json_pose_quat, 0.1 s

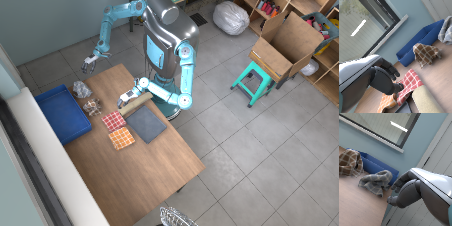R 580 -192 72, 45 30 -84, 88 -1 47, 22, tips 15 28 125, 21 65 126, 4 66 125. L 541 194 118, 37 0 -93, -93 1 -37, 20, tips 15 -29 124, 21 -64 126, 4 -64 125. Base. Camera 932 908 1505, -39 -31 -87, -78 61 13
{"right": {"position": [0.580, -0.192, 0.072], "rotation": [0.067, 0.655, 0.701, 0.274], "gripper": 0.022, "thumb": [0.015, 0.028, 0.125], "index": [0.021, 0.065, 0.126], "middle": [0.004, 0.066, 0.125]}, "left": {"position": [0.541, 0.194, 0.118], "rotation": [0.136, -0.692, 0.697, -0.132], "gripper": 0.020, "thumb": [0.015, -0.029, 0.124], "index": [0.021, -0.064, 0.126], "middle": [0.004, -0.064, 0.125]}, "base": [0.000, 0.000, 0.000]}

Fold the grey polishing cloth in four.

{"right": {"position": [0.582, -0.182, 0.064], "rotation": [0.137, 0.654, 0.687, 0.284], "index": [0.021, 0.065, 0.125]}, "left": {"thumb": [0.015, -0.029, 0.125]}}
